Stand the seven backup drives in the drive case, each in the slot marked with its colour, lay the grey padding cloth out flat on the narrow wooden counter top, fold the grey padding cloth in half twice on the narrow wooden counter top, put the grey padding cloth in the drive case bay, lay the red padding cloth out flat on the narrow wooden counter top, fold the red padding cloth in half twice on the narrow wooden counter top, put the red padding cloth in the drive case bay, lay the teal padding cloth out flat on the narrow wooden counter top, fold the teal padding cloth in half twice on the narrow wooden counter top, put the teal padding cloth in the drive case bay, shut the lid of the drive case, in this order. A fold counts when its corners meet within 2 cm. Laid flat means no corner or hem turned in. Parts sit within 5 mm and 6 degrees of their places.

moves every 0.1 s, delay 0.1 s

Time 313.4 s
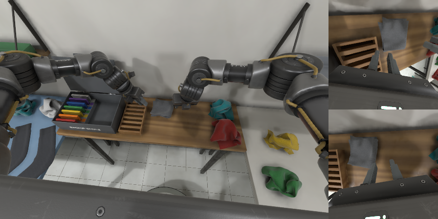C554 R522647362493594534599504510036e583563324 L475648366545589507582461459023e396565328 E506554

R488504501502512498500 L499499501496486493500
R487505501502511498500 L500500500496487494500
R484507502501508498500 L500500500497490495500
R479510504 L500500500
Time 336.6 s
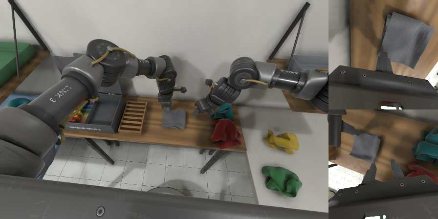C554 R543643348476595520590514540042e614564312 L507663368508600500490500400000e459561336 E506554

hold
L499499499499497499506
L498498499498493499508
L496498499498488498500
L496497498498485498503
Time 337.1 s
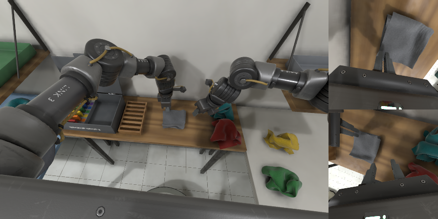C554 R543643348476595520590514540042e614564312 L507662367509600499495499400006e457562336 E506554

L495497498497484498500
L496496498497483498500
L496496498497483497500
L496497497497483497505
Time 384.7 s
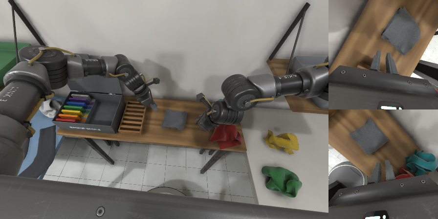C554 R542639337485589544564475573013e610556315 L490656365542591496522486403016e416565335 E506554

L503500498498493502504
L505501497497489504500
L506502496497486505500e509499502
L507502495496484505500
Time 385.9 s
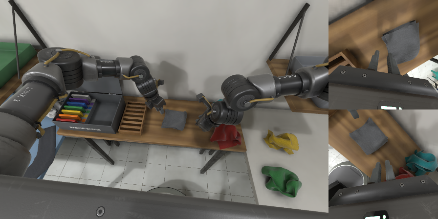C554 R542640337485589544564475573013e609556316 L497658361526597502570483431023e427567337 E506554

L506502494496485505505
L506502495497484505500e517500501
L506501495497484506500
L506501495496484506500
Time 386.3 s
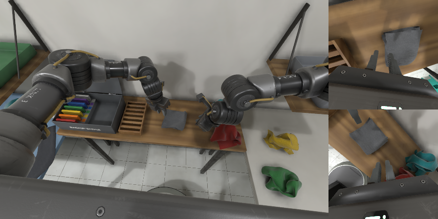C554 R542640337485589544564475573013e609556316 L499659359518598502585485450028e433568337 E506554

L506501494496485505500
L506503494497486504500
L506505495497488504500
L505509497498493503500
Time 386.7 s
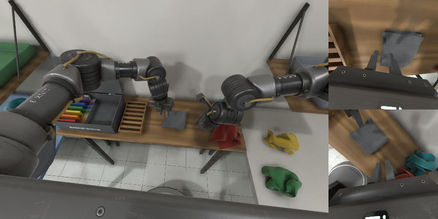C554 R542640337485589544564475573013e609556316 L501659356511599500595489470028e441569337 E506554

L506511498499497501500
L505511499
L503508500
L501505500
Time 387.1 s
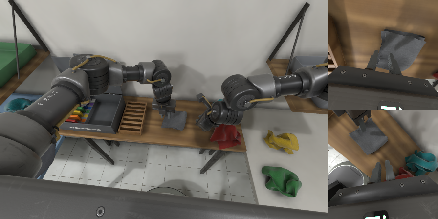C554 R542640337485589544564475573013e609556316 L504663356509600499597491477028e445572336 E506554

hold
hold
hold
L500501500
L500503499500501500500
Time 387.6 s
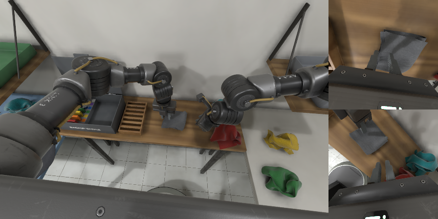C554 R542640337485589544564475573013e609556316 L504665356509600499597491477028e446573335 E506554

L500505499500502499500
L500506499500502499500
L500506500500502499500
L500505499
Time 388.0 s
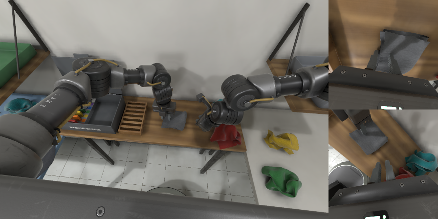C554 R542640337485589544564475573013e609556316 L504667355510600498596490474028e446574335 E506554

hold
hold
L500502500
hold
hold
L500502500500500500490
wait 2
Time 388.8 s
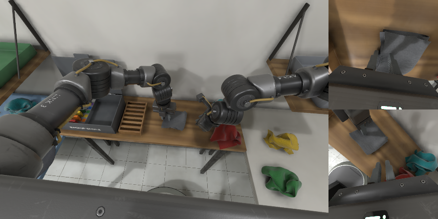C554 R542640338485589544564475573013e609556316 L504667355510599498596490473028e446574335 E506554

hold
hold
hold
L500502499500500500492
hold
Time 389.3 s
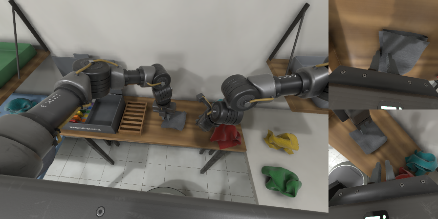C554 R542639338485589544564475573013e609556316 L504667355510599498596490473019e446574335 E506554

hold
hold
L499502500500500500494
L499502500500500500494
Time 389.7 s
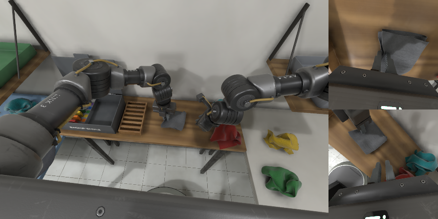C554 R542639338485589544564475573013e609556316 L504667355510599499596490473006e446574335 E506554

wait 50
L500501500
L500499500
L501495500
L501491500
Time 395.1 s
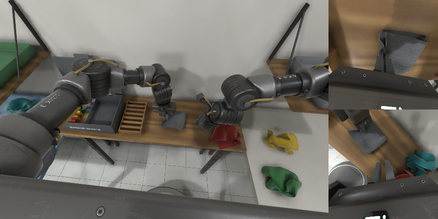C554 R542639338485589544564475573013e609556316 L504667355511599498596489473004e445574335 E506554

L501488500
L501488499
L502488499
L501489500e501489503
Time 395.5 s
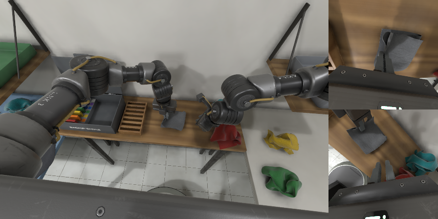C554 R542639338485589544564475573013e609556316 L505663355510599499596490473003e445572336 E506554

L501491500e500491502
L501494499
hold
R500500500
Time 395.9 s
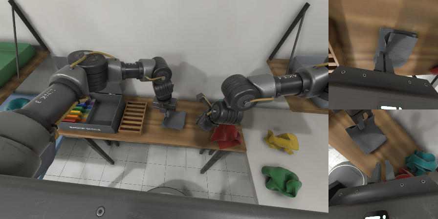C554 R542639337485589544564475573013e609556316 L505659355510599499596490473003e445569336 E506554

hold
hold
L500501500
L499503500
L499506500
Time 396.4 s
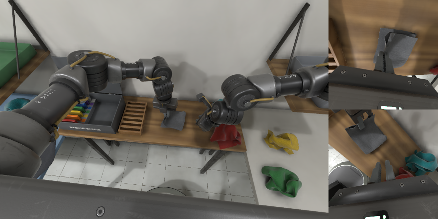C554 R542639338485589544564475573013e609556315 L505659355510599498596490473003e445569337 E506554

L499508500
L499510500
L499510500
L499509500
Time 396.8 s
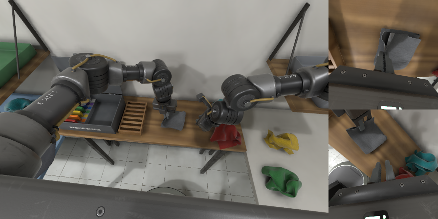C554 R542639338485589544564475573013e609556315 L505663355510599498596490473003e445571336 E506554

L499508500
L499507499
L500505499
L500503500
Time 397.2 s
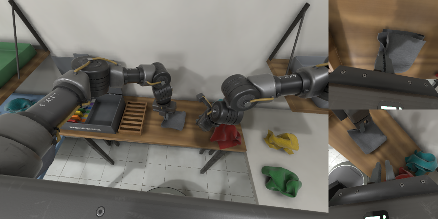C554 R542639338485589544564475573013e610556315 L504666355510599498596490473003e445573335 E506554

hold
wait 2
L500500500500500500521
hold
hold
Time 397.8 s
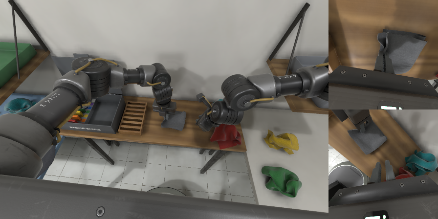C554 R542639338485589544564475573013e609556315 L504666355510599498596490473003e446574335 E506554

hold
hold
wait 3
L499497500500500500503
L498494500500500500505
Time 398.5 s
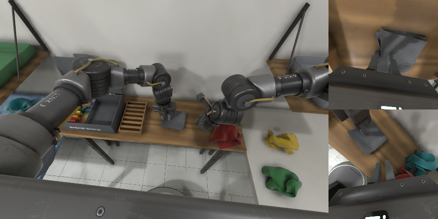C554 R542639338485589544564475573013e609556315 L505666355510599498596490473024e446574335 E506554

L498491500
L499489500500500501504
L502490499501500504500
L505491499501500507500
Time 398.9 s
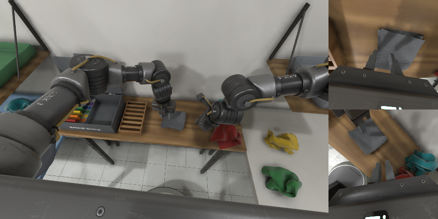C554 R542639338485589544564475573013e610556315 L504662355509600499596491473033e445572336 E506554

L505494499501500507500
L505496499501500506500
L502498499
hold
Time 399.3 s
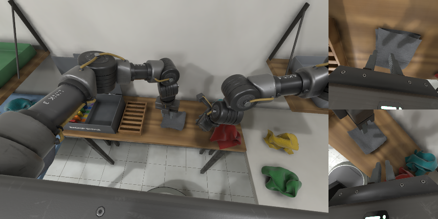C554 R542639338485589544564475573013e609556316 L506660355501600500596499473033e452569336 E506554

hold
hold
hold
L502504500
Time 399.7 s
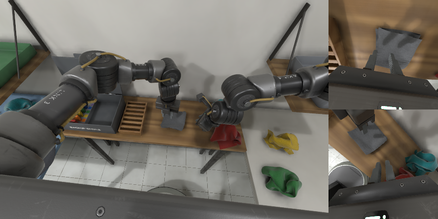C554 R542639338485589544564475573013e610556315 L506660355500600500596500473033e453569335 E506554

L503507499
L504510499
L504510499
L503509499
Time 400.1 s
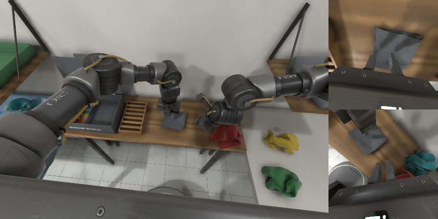C554 R542639338485589544564475573013e610556315 L507663355500600500596500473033e455570335 E506554

L501507500
L500506500
L500505500
L500505499
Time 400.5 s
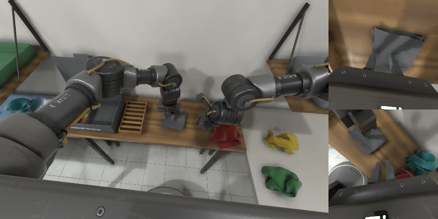C554 R542639338485589544564475573013e609556316 L508666355500600500596500473033e456573334 E506554

L500505499
hold
hold
L500503500499500500500
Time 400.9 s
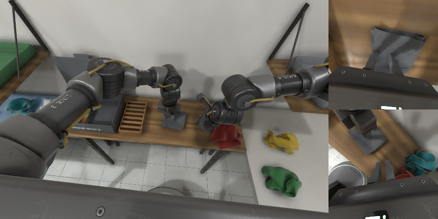C554 R542639338485589544564475573013e609556316 L508667355500600501596500473033e456573334 E506554

hold
hold
hold
L500503499500500500490
hold
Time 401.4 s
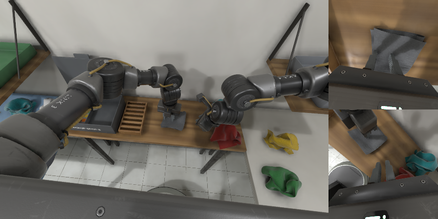C554 R542639338485589544564475573013e610556316 L508667355500600500596500473033e457573334 E506554

hold
hold
L500503500
hold
L500503500499500499490
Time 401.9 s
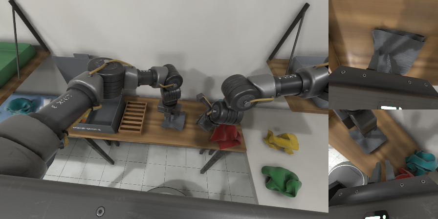C554 R542639338485589544564475573013e610556316 L508667355499600500596501473024e457573334 E506554

hold
L500503499500500500500
hold
L501503499500500500493
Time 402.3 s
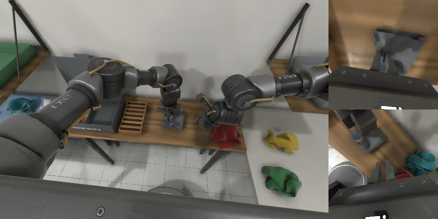C554 R542639338485589544564475573013e610556316 L508667355500600500596500473014e457573334 E506554

L501503500499500499493
L501503500499500499495
L500503500500500500500
hold
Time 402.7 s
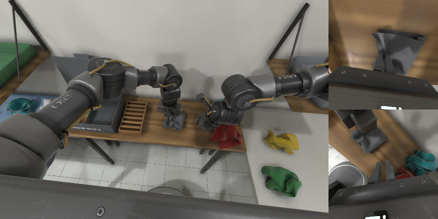C554 R542639338485589544564475573013e610556316 L508667355500600500596500473005e457573334 E506554

hold
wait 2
L500501499
L500499499
L500495500
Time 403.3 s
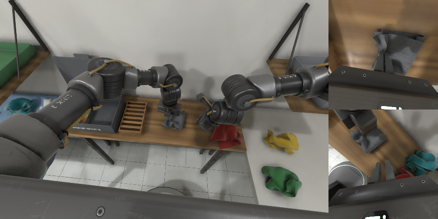C554 R542639338485589544564475573013e610556316 L508667355500600500596500473002e457573334 E506554

L500491500
L500488500e498489503
L500488500
L500488500
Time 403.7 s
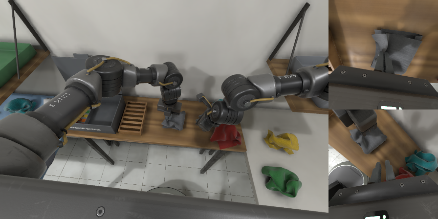C554 R542639338485589544564475573013e609556315 L508664354500600500596500473002e456571334 E506554

L500489499
L499491500
L500494500
L500497500
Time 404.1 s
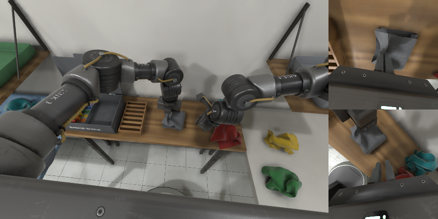C554 R542639338485589544564475573013e609556315 L508659354500600500596500473002e455568335 E506554

hold
hold
L500504500
L500507500
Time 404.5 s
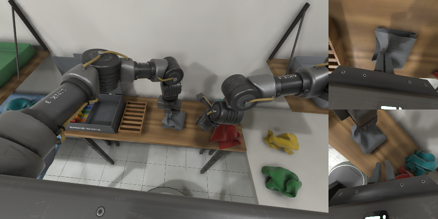C554 R542639338485589544564475573013e609556315 L508659354500600500596500473002e455567335 E506554

L500510500
L500511500
L500512500
L500511499
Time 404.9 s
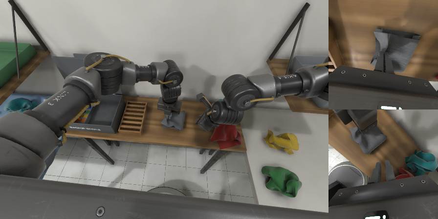C554 R542639338485589544564475573013e609556315 L508663355500600500596500473002e456570335 E506554

L500509499
L500507500
L500505500
L500504500
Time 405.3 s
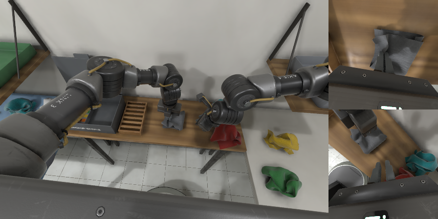C554 R542639338485589544564475573013e609556316 L508667354500600500596500473002e457573334 E506554

L500503500
hold
hold
L500502500500500500511
hold
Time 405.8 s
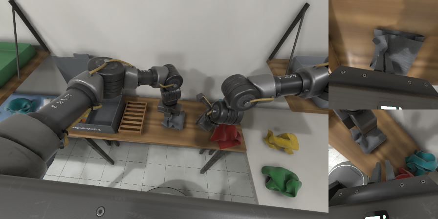C554 R542639338485589544564475573013e610556316 L508667355500600500596500473002e457573334 E506554

hold
hold
L499502500499500500510
hold
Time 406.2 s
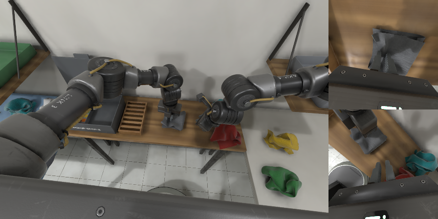C554 R542639338485589544564475573013e609556316 L508667355500600500596500473020e457573334 E506554

L498502500500500500510
hold
hold
hold
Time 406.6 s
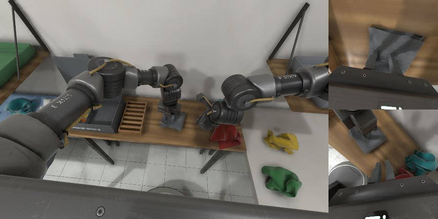C554 R542639338485589544564475573013e609556316 L508667355500600500596500473033e457573334 E506554

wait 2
L499500500500500500503
L499497500
L499492500
L499488500
L498488500500503499500
